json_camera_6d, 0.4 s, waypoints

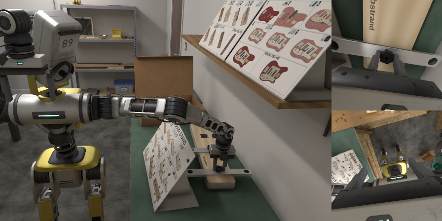R -399 -41 696, -4 91 42, -99 3 -14, 110. L 255 276 1121, -4 91 42, 100 3 2, 34. Base. Camera 783, 4 -91 -42
{"right": {"position": [-0.399, -0.041, 0.696], "rotation": [0.139, 0.423, -0.895, -0.990, 0.027, -0.140], "gripper": 0.110}, "left": {"position": [0.255, 0.276, 1.121], "rotation": [-0.007, -0.424, 0.906, 0.999, 0.031, 0.022], "gripper": 0.034}, "base": [0.000, 0.000, 0.000]}

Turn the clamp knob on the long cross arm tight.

{"right": {"position": [-0.400, -0.041, 0.696], "rotation": [0.139, 0.423, -0.895, -0.990, 0.027, -0.140], "gripper": 0.110}, "left": {"position": [0.255, 0.276, 1.121], "rotation": [-0.120, -0.425, 0.897, 0.992, -0.017, 0.125], "gripper": 0.000}, "base": [0.000, 0.000, 0.000]}
